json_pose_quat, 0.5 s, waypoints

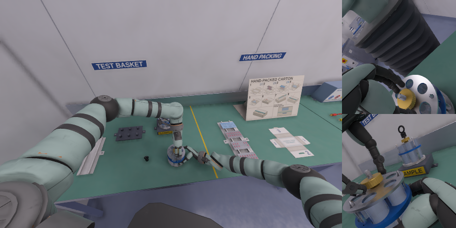R 411 70 32, -46 82 -34, 87 49 0, 72, tips 12 -2 105, 17 88 105, 3 78 106. L 407 79 102, 0 0 -100, 90 44 0, 40, tips 12 -13 105, 21 -66 106, 5 -65 106. Base. Camera 111 21 640, 70 19 -69, 25 -97 -2
{"right": {"position": [0.411, 0.070, 0.032], "rotation": [0.496, -0.415, -0.705, -0.292], "gripper": 0.072, "thumb": [0.012, -0.002, 0.105], "index": [0.017, 0.088, 0.105], "middle": [0.003, 0.078, 0.106]}, "left": {"position": [0.407, 0.079, 0.102], "rotation": [0.002, -0.530, -0.848, 0.000], "gripper": 0.040, "thumb": [0.012, -0.013, 0.105], "index": [0.021, -0.066, 0.106], "middle": [0.005, -0.065, 0.106]}, "base": [0.000, 0.000, 0.000]}

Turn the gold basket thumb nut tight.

{"right": {"rotation": [0.494, -0.415, -0.706, -0.292], "gripper": 0.057, "thumb": [0.012, 0.017, 0.106], "index": [0.018, 0.083, 0.106], "middle": [0.003, 0.072, 0.105]}, "left": {"position": [0.407, 0.081, 0.101], "rotation": [0.001, -0.038, -0.999, -0.004], "index": [0.021, -0.065, 0.106]}}
